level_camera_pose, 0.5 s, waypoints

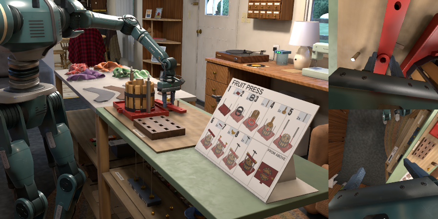R -346 -1 1144, 0 100 0, 44 0 90, 110. L 27 486 1783, 0 100 1, -82 0 -57, 36. Base. Camera 519, 0 28 96, 100 -1 0
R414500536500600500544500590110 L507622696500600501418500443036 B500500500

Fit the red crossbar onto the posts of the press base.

L507614695500600501418500443000
